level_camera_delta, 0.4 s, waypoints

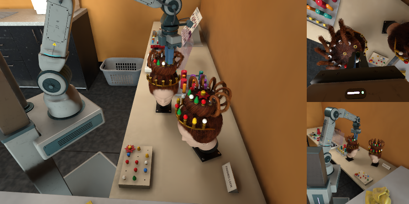R 59 378 785, 0 100 0, 44 0 -90, 13. Base. Camera 674, -1 61 79, 100 2 0

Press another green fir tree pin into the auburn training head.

R500512500500500500487 B500500500
